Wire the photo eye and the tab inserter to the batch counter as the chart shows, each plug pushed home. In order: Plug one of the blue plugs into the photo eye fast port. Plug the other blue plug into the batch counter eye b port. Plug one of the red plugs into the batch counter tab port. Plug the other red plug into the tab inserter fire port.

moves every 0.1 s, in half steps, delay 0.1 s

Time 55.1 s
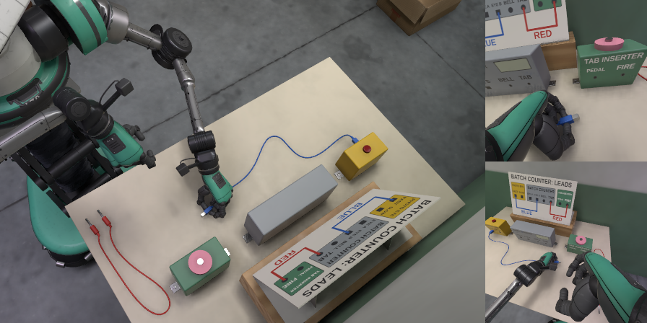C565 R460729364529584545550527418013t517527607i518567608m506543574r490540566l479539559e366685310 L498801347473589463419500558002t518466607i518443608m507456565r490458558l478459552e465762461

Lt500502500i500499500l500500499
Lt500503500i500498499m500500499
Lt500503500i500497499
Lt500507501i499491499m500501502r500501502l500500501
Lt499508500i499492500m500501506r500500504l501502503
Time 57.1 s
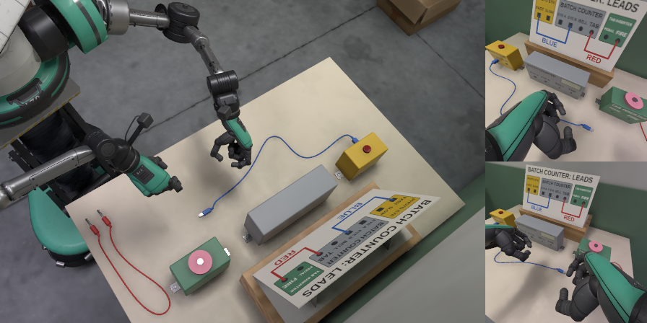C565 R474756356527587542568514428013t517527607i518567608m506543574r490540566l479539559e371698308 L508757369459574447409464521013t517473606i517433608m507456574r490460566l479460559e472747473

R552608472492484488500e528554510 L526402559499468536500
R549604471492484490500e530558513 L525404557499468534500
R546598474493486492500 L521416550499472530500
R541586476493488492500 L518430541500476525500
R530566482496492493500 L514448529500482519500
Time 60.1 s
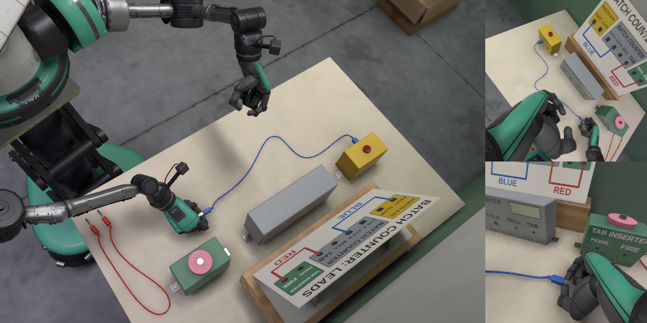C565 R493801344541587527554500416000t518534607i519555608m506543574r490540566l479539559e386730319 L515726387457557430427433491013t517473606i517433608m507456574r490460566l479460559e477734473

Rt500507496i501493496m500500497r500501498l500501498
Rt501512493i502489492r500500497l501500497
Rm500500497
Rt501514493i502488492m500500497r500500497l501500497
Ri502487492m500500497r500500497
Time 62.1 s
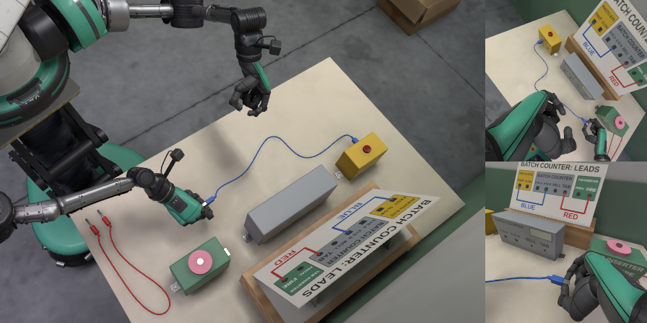C565 R496784347545585527566489425001t518534607i519555608m506545563r490543556l478542551e385722316 L516726387457557430427433491013t517473606i517433608m507456574r490460566l479460559e477734473

R532434527479454469500t501511494i502489493
R533430529479452469500t501513493i502488492
R533428531481452468500t502515492i503486491e494508494
R537422534482452466500t502516491i504485490e495534497
R537418534486452465500t502518490i504484489e501538504 L499500498
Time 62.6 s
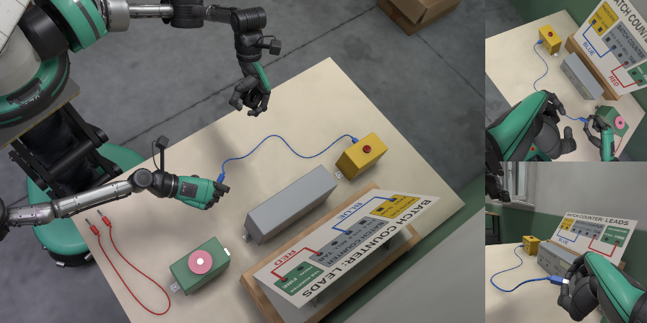C565 R505765355555577533583457464000t519535607i519554608m506545563r490543556l478542551e383719314 L515726387457557430427433491013t517473606i517433608m507456574r490460566l479460559e477734473

R538412534491454465500e513520515 L502500487
R539412536493456466500t501516490 L504500473
R537420534498462469500 L506498460
R533432529499468473500e533478537 L505500452
R523450520500476481500e530474534 L505500456
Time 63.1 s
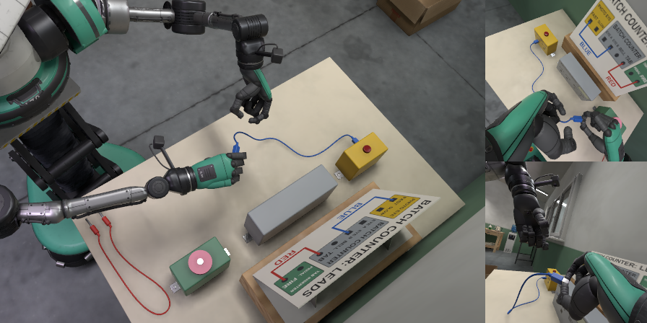C565 R515743365559564550573432500000t519536607i519554608m506545563r490543556l478542551e388721319 L516726380456557430427433491013t517473606i517433608m507456574r490460566l479460559e478735468

R515462512500484487500e521478527 L504498467
R507480508502492493500e511492515 L501498483
Rt500512493i503488492m500501499e504498505
Rt499507496i502492495r500500499l500500499
R499500498500502500500t499506496i502493495 L500498500
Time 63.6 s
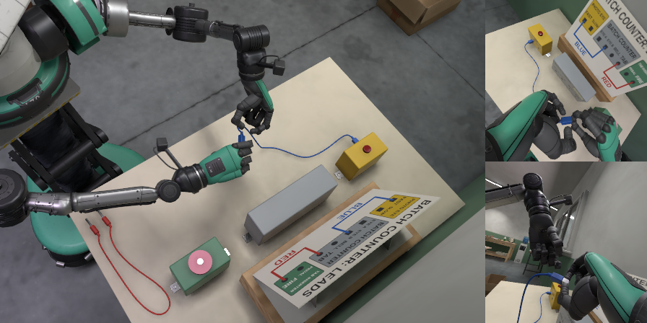C565 R518737368559559556567426508000t519536607i519554608m506545562r490543556l478542551e393716325 L517726374457557430427433491013t517473606i517433608m507456574r490460566l479460559e480735461

hold
Rl501500500
Rt500508497i500492496m500500501
hold
hold
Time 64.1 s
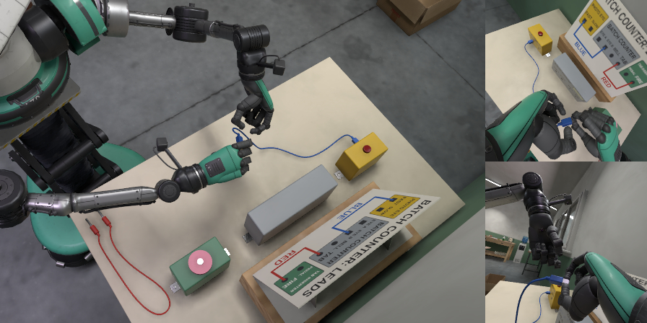C565 R518737368559559555567426507000t518535606i520554608m506545562r490543555l478542550e393716324 L517726374457557430427433491013t517473606i517433608m507456574r490460566l479460559e480735461

hold
hold
L495516497492498503500
L490534495487494504500
L487542494485494505500
L485538492487496504500t500499500i500503500
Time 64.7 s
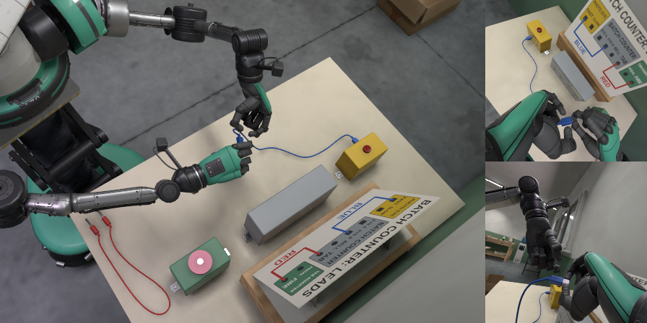C565 R518737368559559555567426507000t517536606i519554608m506545563r490543555l478542550e393716324 L516730373457553427428431492013t517473606i517433608m507456574r490460566l479460559e479738464

L485532492492498503500i500502499
L487524492t501494498i501507497m500500497r500500498l500500499e491508518
Rt503508497 L492514494498500501500t500499500i500501500m499500500r500500501l500501500
Rt504509496i502491494 Lt501495499i501505499m500500499r500500499l500500499
Rt504511495i502490493r500500501 L498500501t501492497i501508497m500500498r500500497l500500497
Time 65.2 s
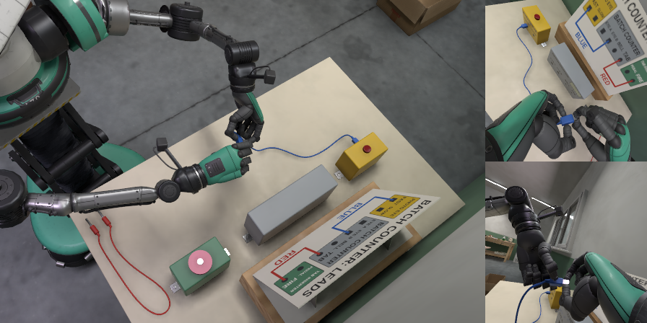C565 R518737368559559555567426507000t516536606i519554608m506545563r490543555l478542550e393716324 L513737371458547422430429496007t517469605i518438606m506456572r490460565l479461559e476742469

Rt504513494i502488492 Lm500500497r500500497l501500497
Rt504514492i502487490 Lt501489495i502510495m500500497r500500497l501499497
Rt504516491i503485489 Lt501491496i502509496m500500497r500500497l501499498
Rt504517490i503484488 Lt501490495i502510495m500500497l501499498
Lt501489495i502512494m500500497r500500497l500500498
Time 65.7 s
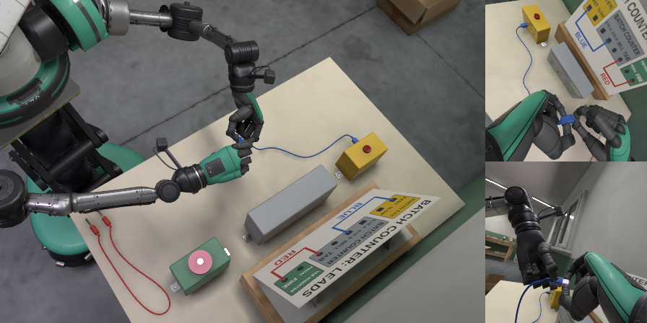C565 R518737368559559555567426507000t517536606i519553608m506546563r490543556l478542550e393716324 L513737371458547422430429496003t518466605i519440606m506456568r490460561l479460555e475742470

R501496502500500500500 Lt500488494i502513493m500500497r500499497l500500498
Lt501485493i503515492m500500497l500500498
Rt503513493i502488491 Li503516492m500500497r500499498l500499498
Rt501505498i501496497 Lm500499498r500499498
Rt500499500i500501500
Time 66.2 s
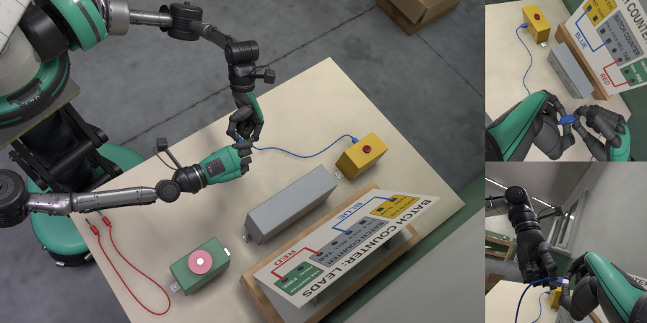C565 R518737368559559555567426508000t517536606i519553608m506546563r490543556l478542550e393716324 L513737371458547422429429496003t518466605i518440607m506456564r490459558l479459552e475742470

Rt500499500
Rt500498500i499502500 Lt501485492r499499499
Rt501498500i500502500
Rt501495500i499507500m500499502r500499501l500499501
Rt501495500m500499505r500500503l501497503 Lt500489495i503512492m500500499r500499499l500499499
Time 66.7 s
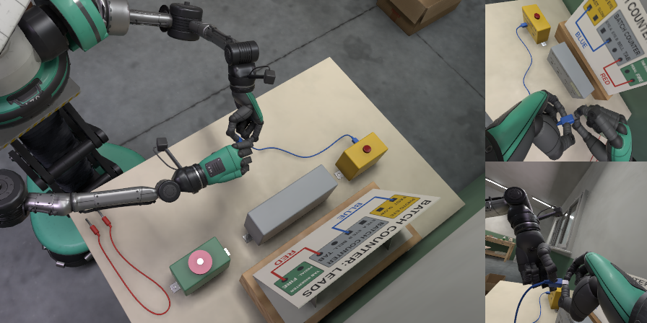C565 R518736368559559555567426507003t516533607i519556609m506545563r490543556l478542550e393716324 L513737371458547422430429496003t518466606i518440608m506455563r490458556l478459551e475742470

Rt502495500i499505499m500500506r500499504l500499504 Lt500494498i502508495
Rt502496500m500500506r500499503l501498504 Lt500493497i502509494
R498500501t502494500i499504499m500500505r500497504l500499505 Lt501491496i501511493
R498496488t501493501i499505500m500500502r500498504 Lt501489495i502512492
R498492473m500500502l500500503e496484495 Lt501487494i502514491
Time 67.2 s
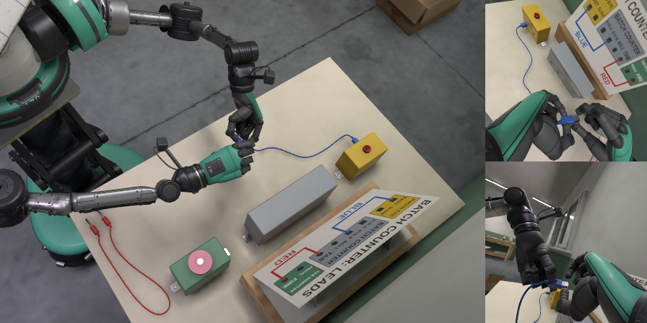C565 R518736368559559556567426507014t518525606i518564608m506544571r490540562l479539556e393716324 L513737371458546422430429496003t517466606i519440608m506455562r490457555l478458550e475742470

R496488463t500501500m500500502r500500502e494480494 Lt501492497i501510494
R494490468t499505500r500500502l501500502e496484493 Lt500495498i498507495
R496492480r500500502 Lt501495498i496507495
Rm500499501
Rt500501500
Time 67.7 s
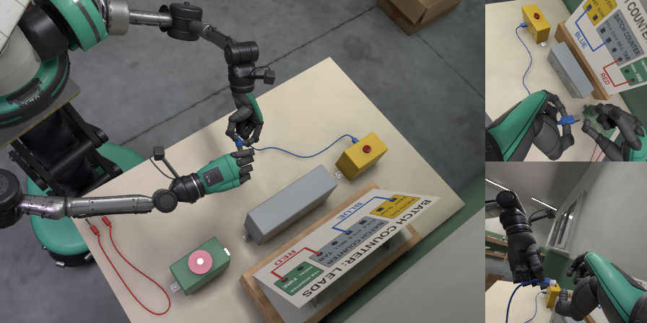C565 R517734361559559555567426507015t517526606i517567608m506544573r490540565l479539559e391712323 L513737371458547422430429496003t517466606i519440608m506455562r490457555l478458550e475742470

hold
R500500500
hold
R497500499 L501502502501500497500
R485496492502506506500 L509512501502496493500
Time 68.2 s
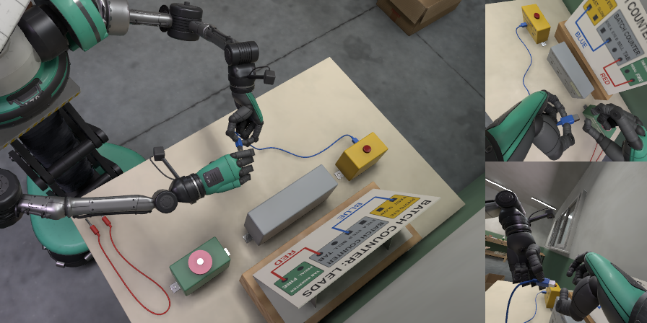C565 R517734361559559555567426507013t517527606i517567608m506543574r490540566l479539560e391712323 L513738371458547422429430496003t518466606i518440607m506455562r490457555l478458550e475742470

R466494486504514511500 L518528503504490486500
R444488476504522518500 L529548505506484475500
R424486468506530525500 L539562508510480465500
R405482462508536531500 L545576508510476461500t501493497i502508495
R395482457509540535500e406462445 L549584509511474458500t501492496i502510494
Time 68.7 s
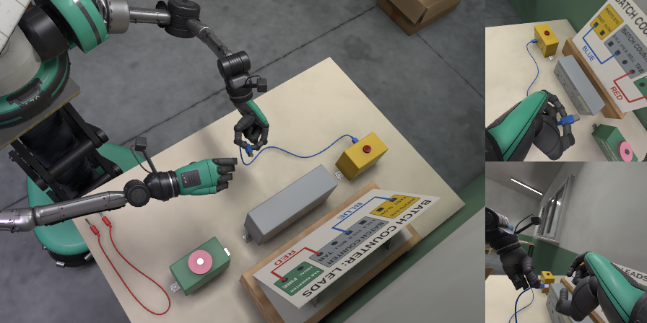C565 R504732354559566546577437489013t517527606i517567608m506543574r490540566l479539560e379710311 L522750373479558421418446482003t518466606i518440607m506455562r490457555l478458550e473743474

R392482454508542537500e411446460 L551588508511474458500t501490495i502511493
R394484455509542539500e420436476 L551588508512476460500t501488495i502513492
R407488459508538537500 L551592508513478464500t501487494i502514491
R421486465506534532500 L552588506515478468500t501485493i503515490
R441490473506524523500 L551590506513480470500
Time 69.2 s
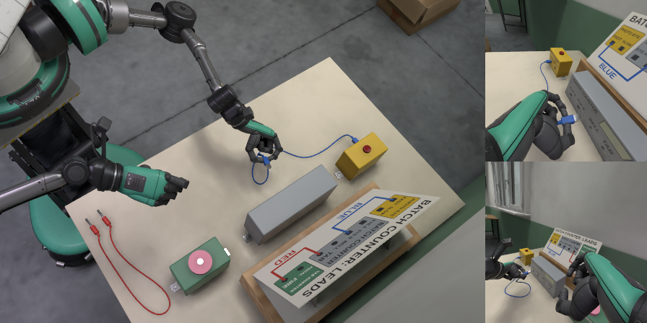C565 R475728341550581531581468451013t517527606i517567608m506543574r490540566l479539560e353696300 L539776375521568430411484458003t518466606i522441607m506455562r490457555l478458550e469752474

R460494482503516516500 L547582503512482473500t502484492i500516489e488536464
R482496489501508510500 L540566493508486480500
R495498497 L532546481504492488500
L524530471503496495500
R501500502500500500500 L519518468
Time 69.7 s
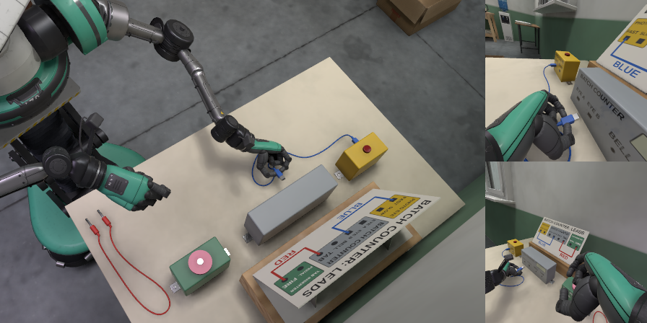C565 R469727339546584528580475445013t517527606i517567608m506543574r490540566l479539560e350694300 L550792372537568437414500449003t518466607i518441607m506455562r490457555l478458550e467760464

L510508478500500500500t501485493i503515491
Lt501486492i503513493
Lt501490495i502509496
Lt500492496i499508496
hold
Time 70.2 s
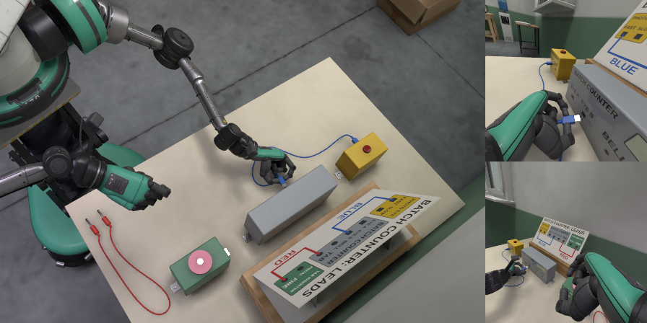C565 R469727339546584528579475445013t517527606i517567608m506543574r490540566l479539560e350693300 L551793370537568437414500449003t518466606i522441608m506455562r490457555l478458550e467761460

hold
hold
hold
L503496497508496504500
L506494494515490506500
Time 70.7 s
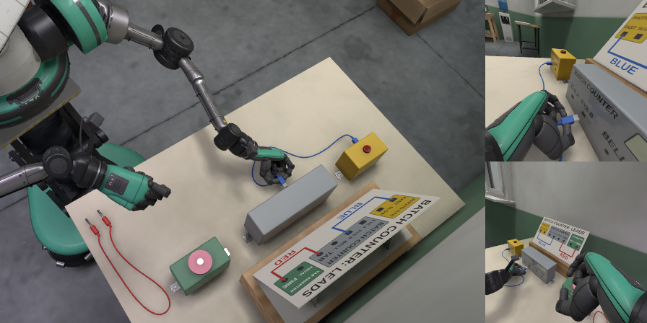C565 R469727339546584528580475445013t517527606i517567608m506543574r490540566l479539560e350694300 L551793370537570439415500448003t517466606i518441608m506455562r490457555l478458550e467761459

L508494491517488507500
L506496492515488508500
L505496496510494505500
L502498499505498503500
hold
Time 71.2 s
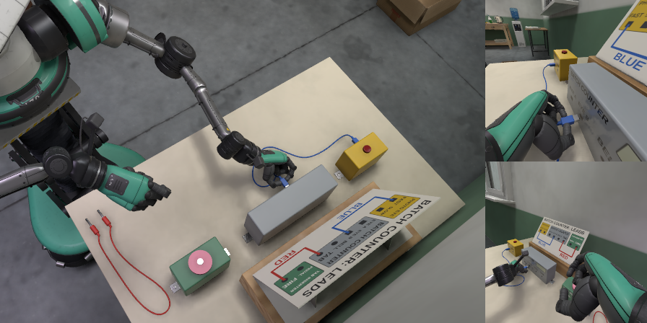C565 R469727339546584528579475445013t517527606i517567608m506543574r490540566l479539560e350693300 L553792368538578450418502442003t517466606i518441608m506455562r490457555l478458550e469760451

hold
L503500495498500501500
L506502492497500503500
L508502491
L506500492
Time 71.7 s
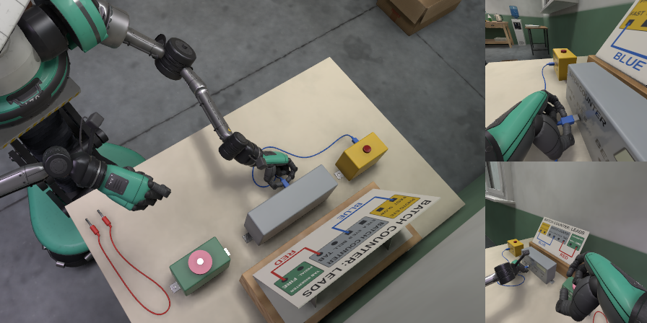C565 R469727339546584528579475445013t517527606i517567608m506543574r490540566l479539560e350693300 L553792367536578449419500442003t517466606i518441608m506455562r490457555l478458550e469759449

L503498495
Lt502490495i502509495
Lt502489495i502511494
Lt502487494i502512493
L501498497500498500500t502483491i503515491m500500501l500500501
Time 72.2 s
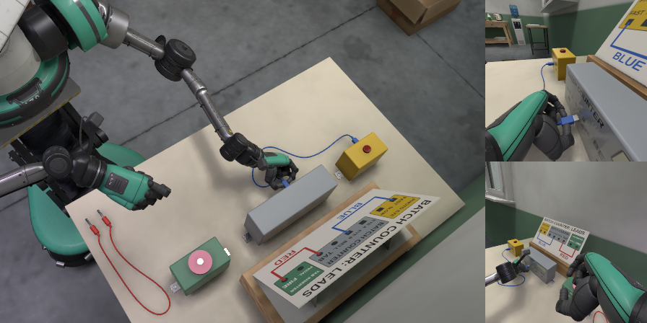C565 R469727339546584528580475445013t517527606i517567608m506543574r490540566l479539560e350694300 L554792367536578449419500442003t517466606i518441608m506455562r490457555l478458550e469759449

L499498496501490497500t503479488i504519488
L496498495503486495500t504478487i505520486
L497500492497494497500
L503500495491506499500
L507498496495514504500
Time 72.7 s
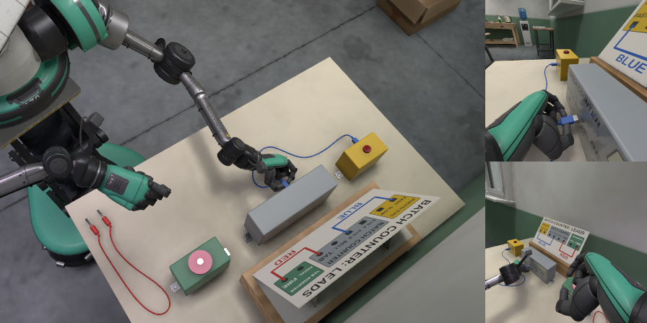C565 R469727339546584528580475445013t517527606i517567608m506543574r490540566l479539560e350694300 L554792366540576449421500438003t517466606i518440608m506455563r490457555l478458551e468760447

L507496496501514508500
L506494492506502506500
L502494487509490503500
L499498485507484496500e504494467
L500500487499484490500
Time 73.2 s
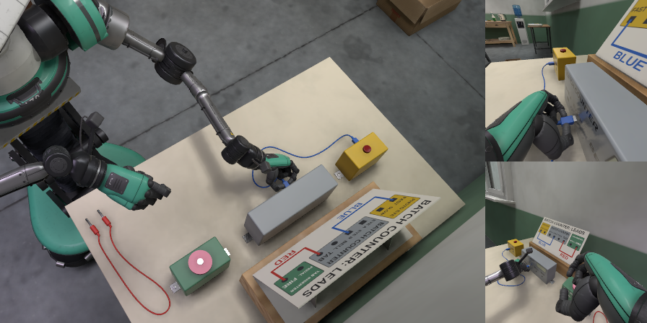C565 R469727339546584528579475445013t517527606i517567608m506543574r490540566l479539560e350693300 L554792366537580452421500438003t516466606i518440608m506455563r490457555l478458551e469759445

L503500489491494492500
L505500490489508497500
L507498489495514504500
L507498489501512508500
L506496485506502506500
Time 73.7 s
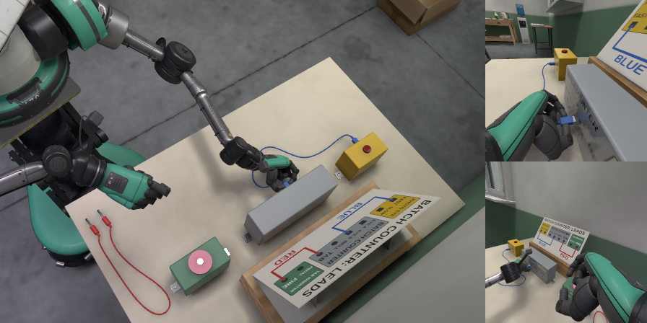C565 R469727339546584528580474445013t517527606i517567608m506543574r490540566l479539560e350694300 L555792365538577449421499439003t515466606i518440608m506455563r490457555l478458551e469759446

L503496482509492503500
L502498480505486496500
L503500482499486490500
L503500484493496492500
L506500485491508497500
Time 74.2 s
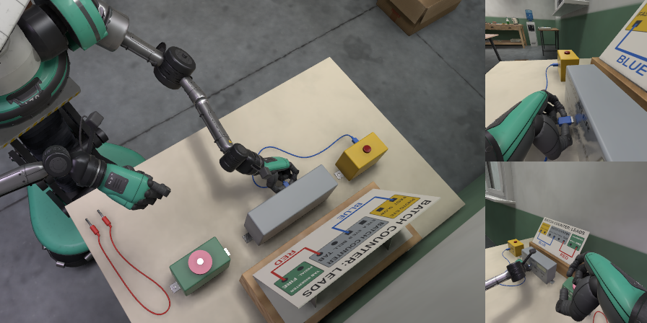C565 R469727339546584528579475445013t517527606i517567608m506543574r490540566l479539560e350694300 L555792364544578455427502432003t514465606i518440609m506455563r490457555l478458551e469758441

L508500487493516504500
L508498487499516509500
L508498485504504505500
R503502495 L505498484504492499500
L503498484503492495500
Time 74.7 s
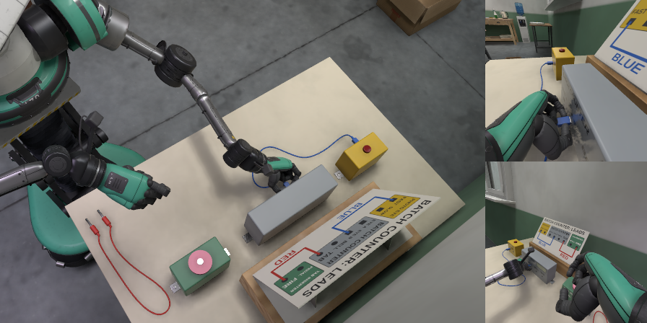C565 R469727339546584528579474445013t517527606i517567608m506543574r490540566l479539560e350694300 L556792363538578451422498437003t514465606i518440609m506455563r490457555l478458551e470758442

hold
hold
L501498496498510501500
L499500503498518501500
L499500504500514500500
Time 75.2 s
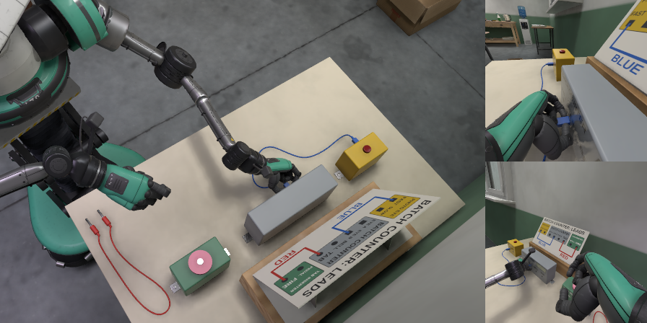C565 R469727339546584528579475445013t517527606i517567608m506543574r490540566l479539560e350694300 L556792363539578450421500438003t515466606i518440609m506455563r490457555l478458551e469758441

L499502504t504480488i504520487m500500499l501500500
L500500500t503485491i503516490l501500499
L501500496t502489494i502512493m500499498r500499499l500500499
Lt502490495i501511494m500499499
Lt502488494i501513493
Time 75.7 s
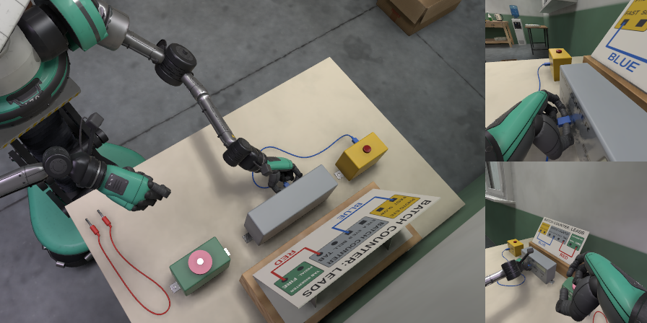C565 R469727339546584528579475445013t517527606i517567608m506543574r490540566l479539560e350694300 L556792363537578449419500441003t516466606i518440609m506455562r490456555l478458550e470758444

Li503512493m500500501
Lt503487494i503513493r500500501
Lt503486493i503513492m500501501r500501501l501501501
L501498497t502491495i500510494m500501503r500501502
Lt500499498i497502497m500501506r500501504l501501504
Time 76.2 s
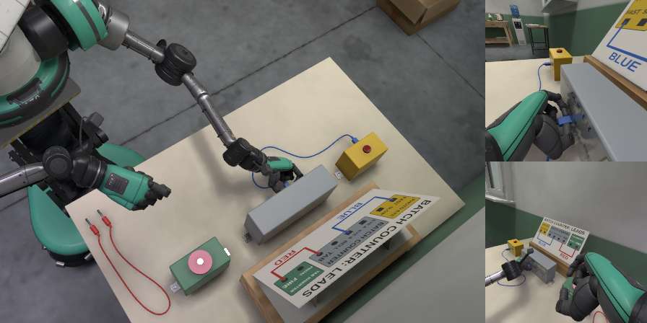C565 R469727339546584528580475445013t517527606i517567608m506543574r490540566l479539560e350694300 L556792364537578449419499441003t518466606i523441609m506455563r490457556l478458551e470758444

Lt499504501i495496499m500502508r500502509l501502506
Lt500505502i497494500m500500506r500502505
Lt501506502i498494500m500499505r500501503l500501503
Lt501503500i499497500m500499505r500500502l500500502
Lt501500499
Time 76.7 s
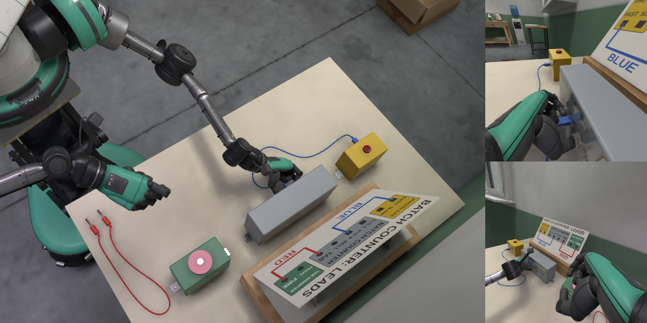C565 R469727339546584528579475445013t517527606i517567608m506543574r490540566l479539560e350694300 L556791363537578449419500441011t517471607i518435608m507456570r490459563l478460557e470758444

L502500499t500501499i500499500m499500505l500500502
L499484503500502500500m499500506r500500502
R499502498 L494464508500504500500t499503500i500498500m499500506
R485510488 L479450526500510500500t499508501i499493500m500500502r500501501l501500501e509488552
R467522477503502501500 L461446542500520500500t499509502i499492500m500500498e507484586
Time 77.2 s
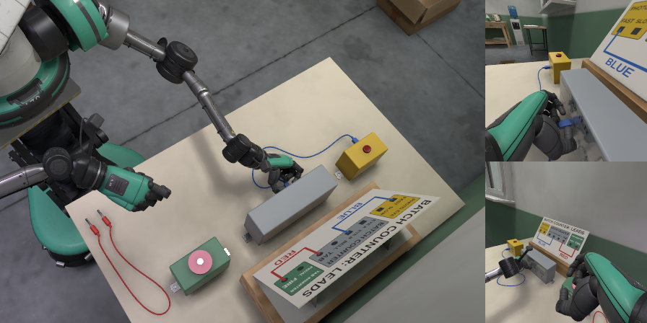C565 R469728338546584528580475445013t517527606i517567608m506543574r490540566l479539560e350694300 L555787364536578448418500443014t517474606i517432608m506456577r490459566l478460559e470758446

R447538461 L442440555500532500500t499507501e502474615
R432550447503502503500 L426436558500544500500t499503499
R422558437505504503500 L416446538503556501500
R417564433505504503500 L412464514504566501500t500500499
R416564431505504503500 L417480492504570501500
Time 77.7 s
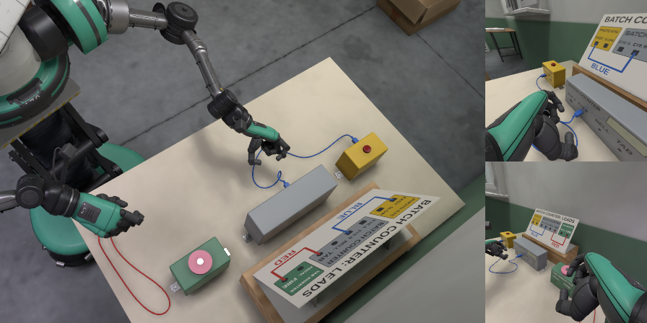C565 R452740325546584530578478442013t517527606i517567608m506543574r490540566l479539560e332701297 L536772376515578440403501477026t516482606i516425608m506456575r490460566l479460559e470749474

R417566433506504504500 L423490477504570501500
R417566433506502504500 L425494472503568501500
R417564433506502504500 L425494472503568501500
R417564433505504503500 L425494472504568499500
R419562432505504503500 L427494469503568497500
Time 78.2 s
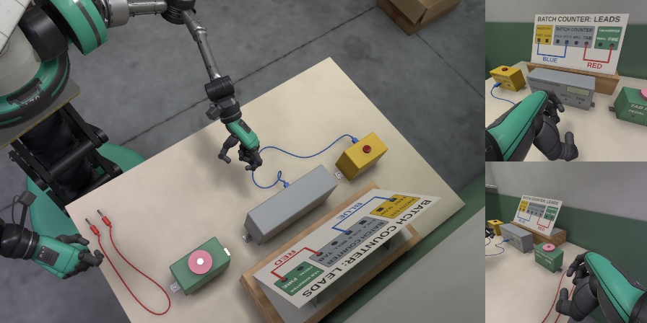C565 R429758307544584532577483439013t517527606i517567608m506543574r490540566l479539560e306712301 L514770370478581446408501539026t516482606i516425608m506456575r490460566l479460559e470739485

R422560435505504503500 L427496469502568499500
R430556441505502503500 L425496470502568499500
R445544455503502503500 L425494470503568497500
R463528470 L424496468503570497500
R480514485501500502500 L419500466501568497500
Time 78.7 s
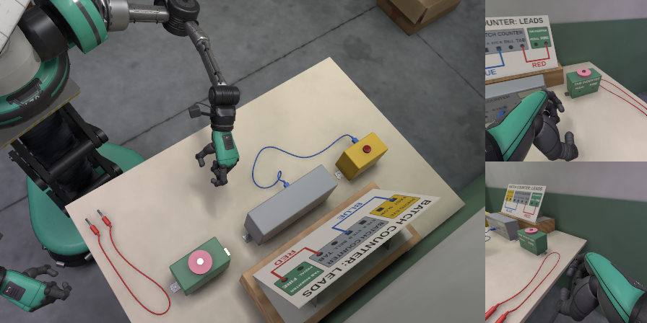C565 R411772292544583534575487436013t517527606i517567608m506543574r490540566l479539560e291718310 L493769363453584472449500586026t516482606i516425608m506456575r490460566l479460559e472743477

R494504494 L415506465501568497500
L406518464501568496500
L398528460501566496500
L393538457501564496500
L391544456499562496500
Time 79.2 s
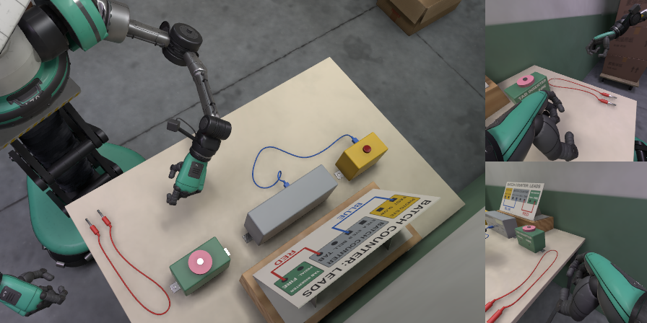C565 R409773291543583534575487436013t517527606i517567608m506543574r490540566l479539560e289718311 L468774354448585505509500600026t516482606i516425608m506456575r490460566l479460559e474751457

L389548457499562496500e485520410
L390546460499562496500
L401540463497556497500
L416534469497546497500
L436526477499534496500
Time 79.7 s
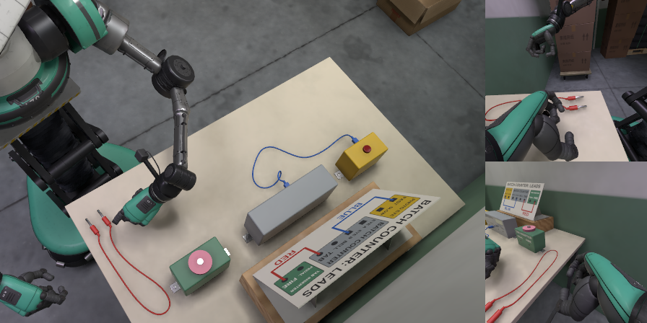C565 R409773291543583534575487436013t517527606i517567608m506543574r490540566l479539560e289718311 L440786345461587530561500579026t516482606i516425608m506456575r490460566l479460559e469757432

L457518485499522498500
R501500502 L479508492497512499500
hold
hold
hold
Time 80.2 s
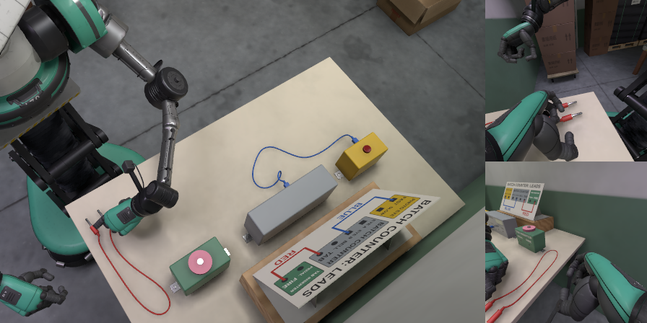C565 R409773291543583534575487436013t517527606i517567608m506543574r490540566l479539560e289718311 L432790342468588535572499569026t516482606i516425608m506456575r490460566l479460559e464758423

L496510499500486500500
L489520497503474501500
L484526497503466501500
L482528497500464500500
L487528498500476500500
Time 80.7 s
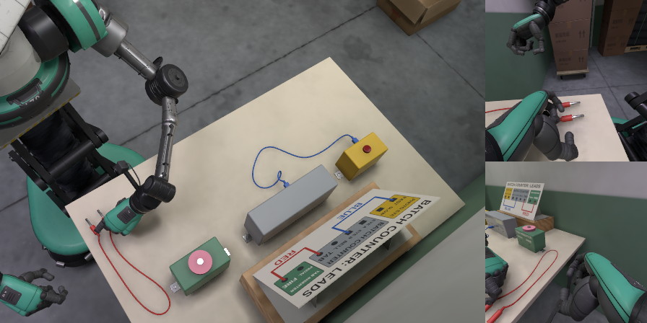C565 R409773291543583534575487436013t517527606i517567608m506543574r490540566l479539560e289718311 L430794341461588529557498582026t516482606i516425608m506456575r490460566l479460559e464761428

L494526500500490500500
L497526499
L500526500t500497500i500503500
L501514497500508500500i500503499m500500499
L501504496500518500500t500498500i500502500
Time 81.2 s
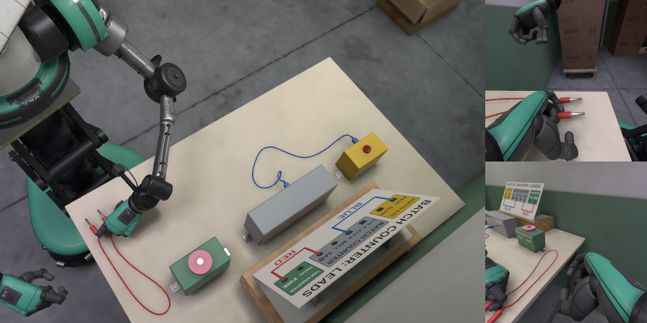C565 R409773291543583534575487436013t517527606i517567608m506543574r490540566l479539560e289718311 L428801341459587526551499586024t516481606i517426608m506456575r490460566l479460559e462764432

L500504494500526500500t500497500i500505500
L497504492500532500500t500497500
L499504492500532500500i500505500m500500501
L500504494500526500500t499496500i500505500
L499504496500514500500
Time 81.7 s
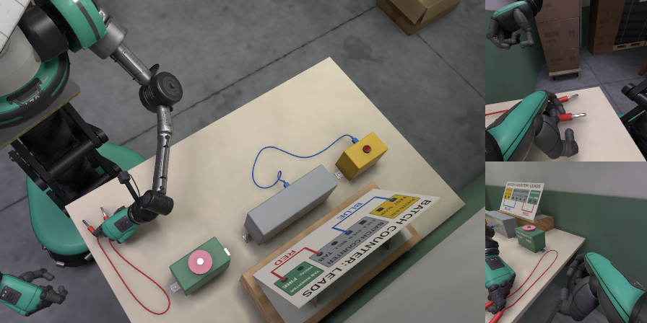C565 R409773291543583534575487436013t517527606i517567608m506543574r490540566l479539560e289718311 L428801339466587535571499571017t518477606i517432607m506457574r490460566l479460559e460762422

L500504500500506500500t499497500i501504500
Lt499497500i500504500
Lt499497500i500504500
L500498500t499496500i500504500
L500490500t499496501i500504501
